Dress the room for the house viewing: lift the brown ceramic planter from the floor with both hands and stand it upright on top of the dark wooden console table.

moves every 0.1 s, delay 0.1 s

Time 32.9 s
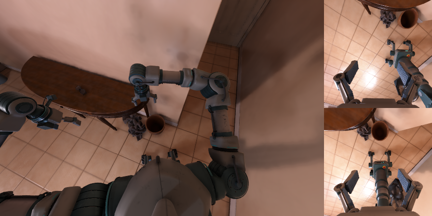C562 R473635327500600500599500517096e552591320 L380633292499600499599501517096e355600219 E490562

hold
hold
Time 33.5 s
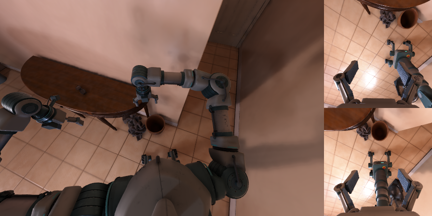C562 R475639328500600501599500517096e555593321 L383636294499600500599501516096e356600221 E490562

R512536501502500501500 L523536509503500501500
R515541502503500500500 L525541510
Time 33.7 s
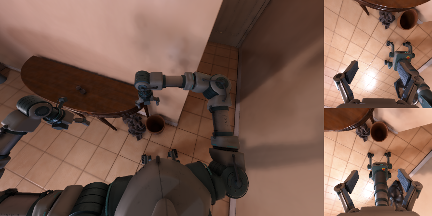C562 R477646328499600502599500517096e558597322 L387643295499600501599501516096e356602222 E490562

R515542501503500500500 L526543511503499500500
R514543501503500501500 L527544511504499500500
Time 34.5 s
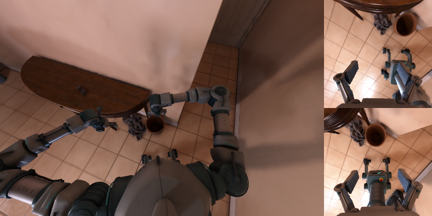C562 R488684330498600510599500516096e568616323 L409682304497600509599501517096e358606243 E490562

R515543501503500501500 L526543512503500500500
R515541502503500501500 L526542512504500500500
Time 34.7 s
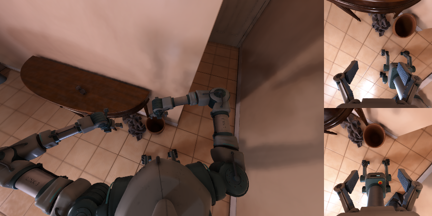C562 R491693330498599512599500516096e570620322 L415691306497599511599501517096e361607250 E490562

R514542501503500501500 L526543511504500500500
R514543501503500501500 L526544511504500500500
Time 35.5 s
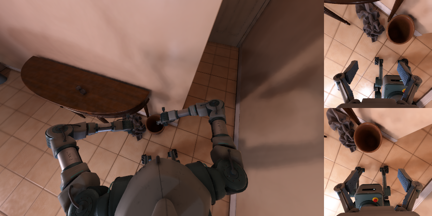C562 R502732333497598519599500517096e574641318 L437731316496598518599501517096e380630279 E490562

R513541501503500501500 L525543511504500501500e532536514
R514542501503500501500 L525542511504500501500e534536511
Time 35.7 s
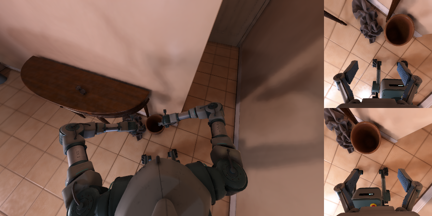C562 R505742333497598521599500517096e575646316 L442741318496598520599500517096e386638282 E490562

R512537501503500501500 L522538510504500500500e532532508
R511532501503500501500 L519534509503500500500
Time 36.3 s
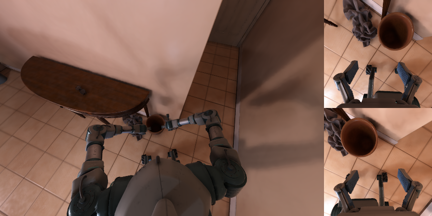C562 R512764334496596526599500517096e573658310 L455763324495597525599500517096e404655286 E490562

hold
R500498499
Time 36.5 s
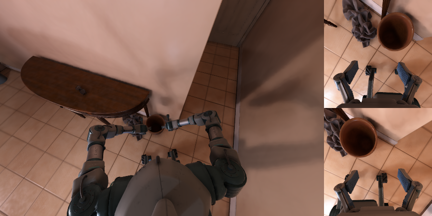C562 R512764334496596527599500517096e573659310 L455764324495596526599500517096e404656286 E490562

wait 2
R500497499 L500498499
L499497499
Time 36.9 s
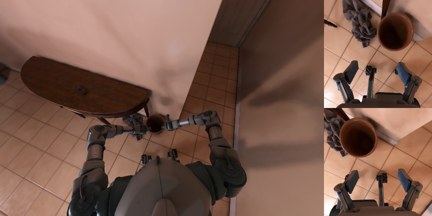C562 R512764334496596527599500517096e573659310 L455764324495596526599500517096e404656286 E490562

hold
R500498499
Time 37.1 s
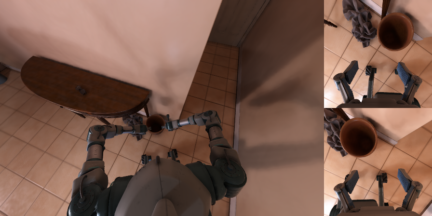C562 R512764334496596527599500517096e573658310 L455764324495596526599500517096e404656286 E490562

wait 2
R500500499 L500500499
R500504499e499506500 L500505498e495516492
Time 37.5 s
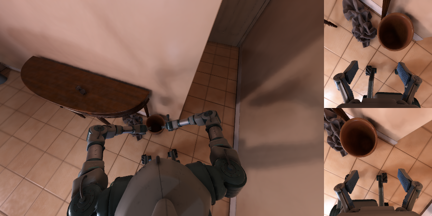C562 R512764334496596527599500517096e573658310 L455764324495596526599500517096e404656286 E490562

R500510498499500500500e501514500 L500510497e491529486
R500515498e503521500 L498516497e490535485
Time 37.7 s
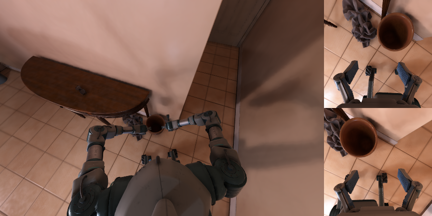C562 R512764334496596527599500517096e573659310 L455764324495596526599500517096e403658284 E490562

R500519498e502524501 L499519499500500500500e493538487
R501524498e501528500 L499525498e495541486
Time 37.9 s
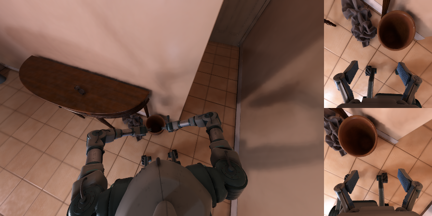C562 R512764331496597526599500517096e574660307 L456764321496597526599500517096e402662278 E490562

R500524499e501528500 L499525498500500500500e497540488
R500523498e501527501 L499523498e497536490
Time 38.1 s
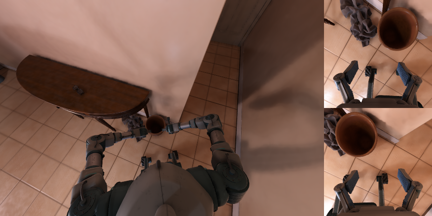C562 R513765327496597526599500517096e575661304 L457765317496597525599500517096e401666272 E490562

R500521498500500500500e502526502 L500521498500500500500e497533493
R500520498e503526502 L500520499e498532494
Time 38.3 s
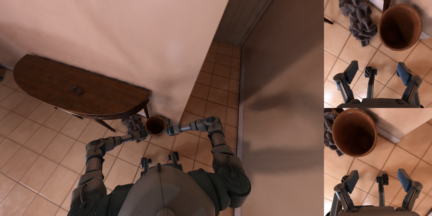C562 R514766323496597526599500517096e576662300 L457766313496597525599500517096e401669266 E490562

R500519499e502525502 L500520499e498532494
R500518499e502524503 L500519499e498531494
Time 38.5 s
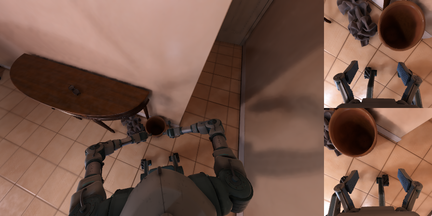C562 R515766318496597525599500517096e578663296 L458766308496597525599500517096e401671260 E490562

R500519499500500500500e502525503 L500520498500500500500e498531494
R500519500e502525503 L500519499e498530495
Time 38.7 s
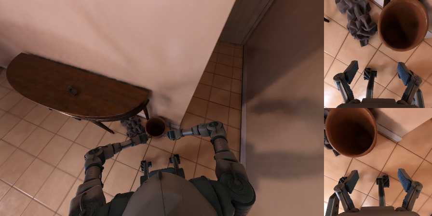C562 R515765314496597525599500517096e579663292 L458765304496597525599500517096e401673254 E490562

R500519499e502525503 L500519499e499530495
R500518499e503524503 L500518499e499530495
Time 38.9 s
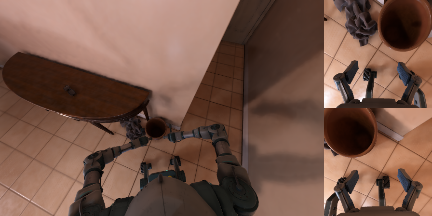C562 R516765309496597525599500517096e581663288 L459765299496597525599500517096e401674248 E490562

R500518499e503525503 L499518499e499530495
R500518500500500500500e503525503 L499519499e500530495
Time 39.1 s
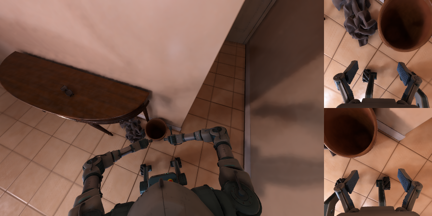C562 R517764304496597525599500517096e583663284 L460764294496597525599500517096e401675242 E490562

R500519499e502525503 L500520499e501531495
R500519500e502525503 L500519500e502531494
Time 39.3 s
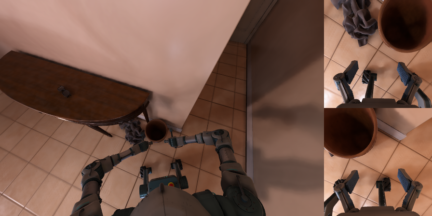C562 R518763299496597525599500517096e584663280 L461763289496597525599500517096e401676236 E490562

R500518501e502525502 L500518500e502531494
R500517500e503525503 L500518500e502531494
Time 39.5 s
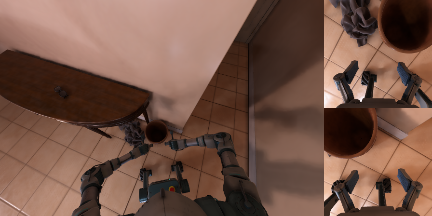C562 R519762294496597525599500517096e586663275 L462761284496597525599500517096e402677229 E490562

R500517500e503526503 L500517501e502532493
R500516502501500500500e504526502 L499516501e503532491
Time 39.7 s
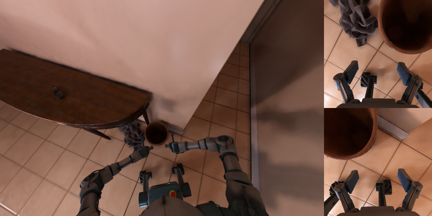C562 R520760288496597525599500517096e588662270 L463760279496597525599500517096e403678222 E490562

R499513502e504524503 L499514501501500501500e503531490
R499508502e504520503 L500508502e504527491
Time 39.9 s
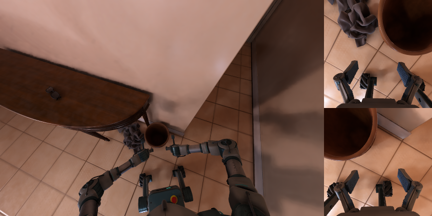C562 R521758283496597525599500517096e590662265 L464758273496597525599499517096e404679214 E490562

R499503502501500500500e502512501 L500503501e506519490
R500499502 L499499501e506509492
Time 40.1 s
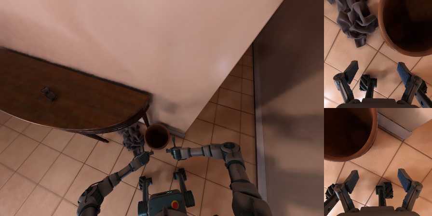C562 R521754278496597525599500517096e592660260 L465754268496597525599500517096e406679207 E490562

hold
hold
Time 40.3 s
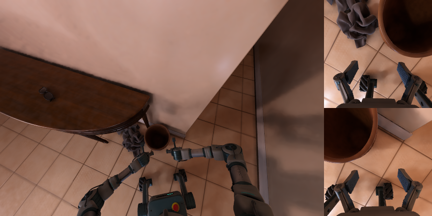C562 R521753278496596526599500517096e593660259 L465753268496596526599500517096e407680204 E490562

hold
hold
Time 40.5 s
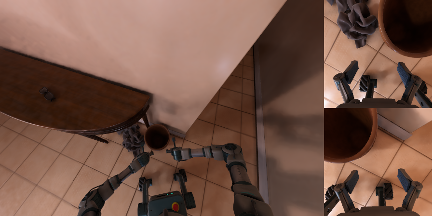C562 R521753278496596526599500517096e592660260 L464753268496596526599500517096e407680204 E490562

R499499507 L499499507
R497500516 L498500515
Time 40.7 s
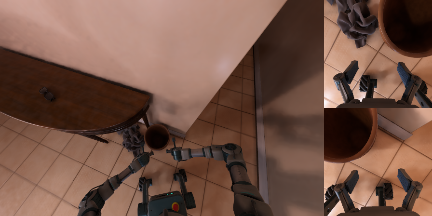C562 R521753278496596526599500517096e592660260 L464753268496596526599500517096e407680204 E490562

R495500524 L496500523
R493500529 L496500528
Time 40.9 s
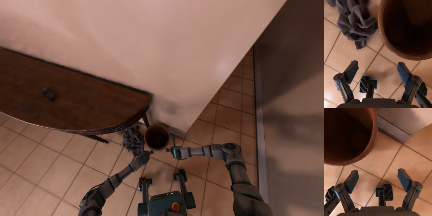C562 R521754282496596526599500517096e591660261 L464753272495596526599500517096e408680206 E490562

R492500536 L494500536
R492501541 L493502539
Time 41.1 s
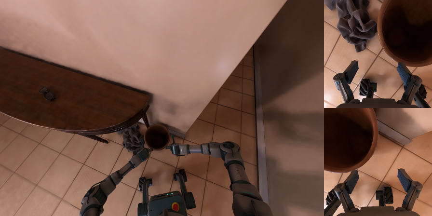C562 R519754288496596526599500517096e588659262 L463754278495596526599500517096e410680209 E490562

R491503542 L493504540e516493528
R492507540 L494508537e518493528
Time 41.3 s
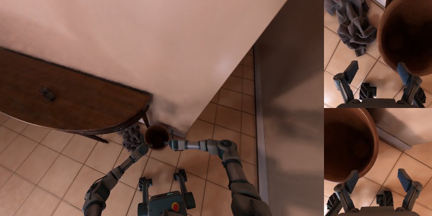C562 R518755297496597526599500517096e584658265 L462755287495596526599501517096e413679215 E490562

R494517532 L495517530501500499500e523496523
R495526524501500500479 L497527521501500499479e527499518
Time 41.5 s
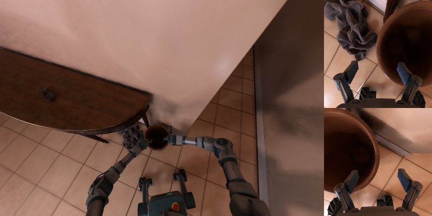C562 R516756306496597526599500517096e579658267 L460757295495596526599501517096e417677221 E490562

R497528513 L498528511
R499526503501500500460 L499526502500500500460
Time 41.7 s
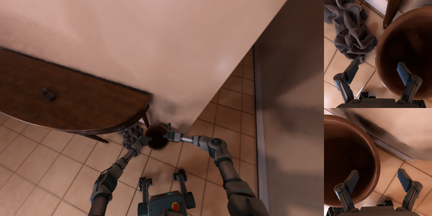C562 R515762312496597526599500517096e572661266 L459763301496596526599500517096e422677225 E490562

R500520499501500500469 L500519499500500500466
R501514498 L501512498
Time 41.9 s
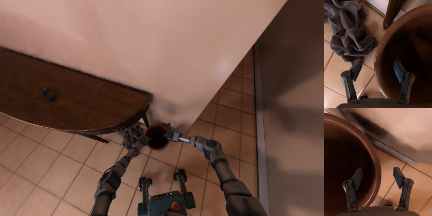C562 R514768314496596526599500517068e567663264 L459769302496597526599500517073e427677226 E490562

R501506498 L500505498
hold
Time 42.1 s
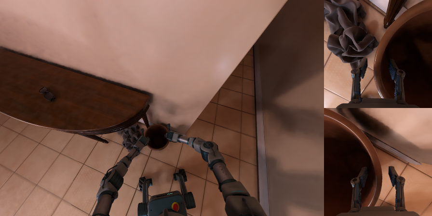C562 R514772314496596526599500517055e564665263 L459772302496597526599500517055e429678227 E490562

hold
R501498499500500500460 L500498499500500500460
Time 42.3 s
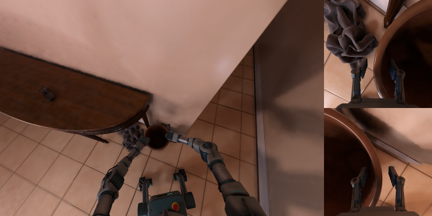C562 R514773313496596526599500517055e563666263 L459773302496596526599500517055e430678227 E490562

R501498499500500500460 L500498499500500500460
R501498499500500500460 L500498499501500500460
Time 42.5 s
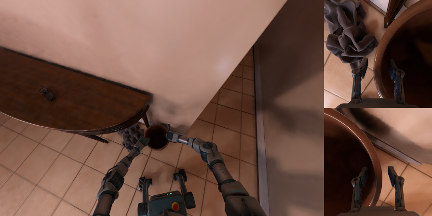C562 R514773313496596526599500517047e563666263 L459773302496596526599500517047e430678227 E490562

R500498499500500500469 L500498499501500500470
hold
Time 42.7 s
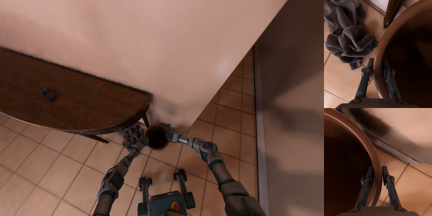C562 R514773313495596526598500517015e563666262 L460773302496596527599499517015e430678226 E490562

hold
hold
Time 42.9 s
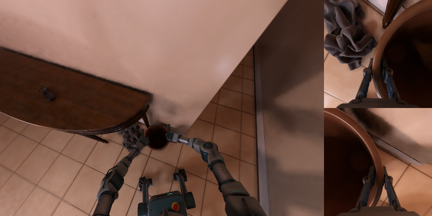C562 R514773313494596526598502518014e564666262 L460773302498596527598497517014e429678226 E490562

hold
R504493500 L497493498
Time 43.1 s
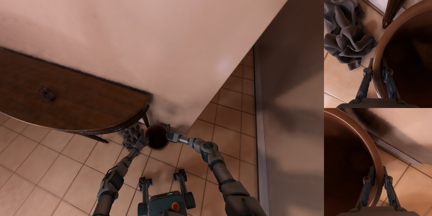C562 R514773313493596526598502519014e564666262 L460773302498596527598497518014e429678226 E490562

R504486500 L497486498
R504474500 L498474497
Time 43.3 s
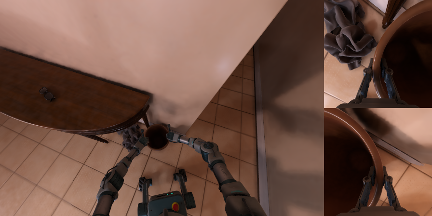C563 R514772312493596526598503518013e565665262 L460772301498596527598497518014e429678225 E490562

R504462500 L498462497
R505454495 L499454492
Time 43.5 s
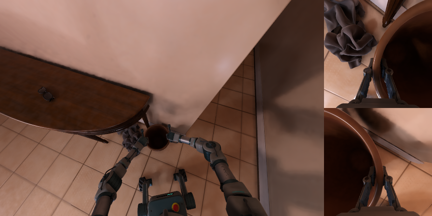C563 R514769310493597524598503518013e569663262 L460769299498597525598497518014e426677223 E490562

R507451488 L501451485e474494493
R508448483 L503448480
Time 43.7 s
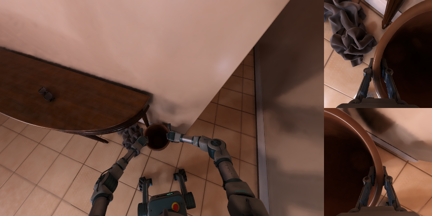C563 R514761309493597525598503518013e575659265 L460761299498597526598497518014e420677221 E490562

R509448479 L503448476501501504500
R509451474 L504450471
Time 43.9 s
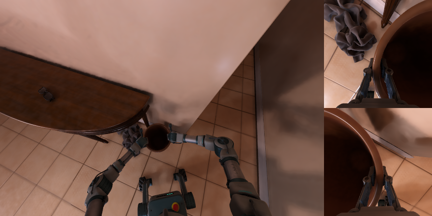C563 R515750305493597525598503518013e583655266 L461750294498597526598497518014e414676219 E490562

R510452471 L505451469
R510452471 L505452469
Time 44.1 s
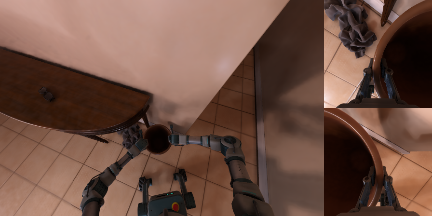C563 R516741299492596525598503518013e589651267 L463741288498597526598497518014e409675215 E490562

R509450472 L505446469e487494497
R508449475 L504444472e490493501
